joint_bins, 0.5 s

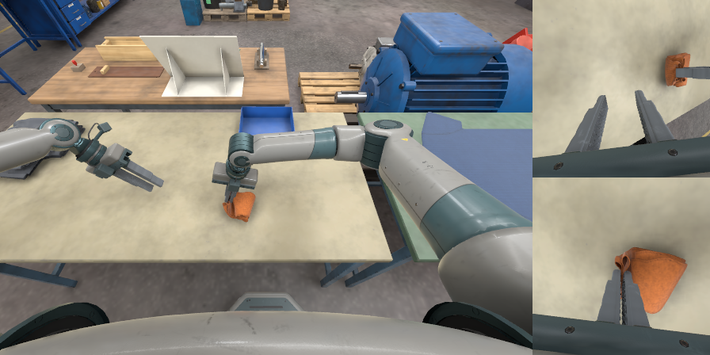R joints 70 9 -95 99 68 -69 93, 496 132 62, 1 27 -96, -2 -96 -27, 4. L joints 71 74 -90 103 112 -60 17, 508 371 130, 0 -53 -85, 0 -85 53, 44. Torso joints 790. Base. Head 0 54. Camera 128 2 705, 58 0 -81, 0 -100 0

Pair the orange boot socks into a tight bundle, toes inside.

122 146 133 141 125 144 120 0 128 128 128 129 127 128 129 88 128 128 128 128 128 128
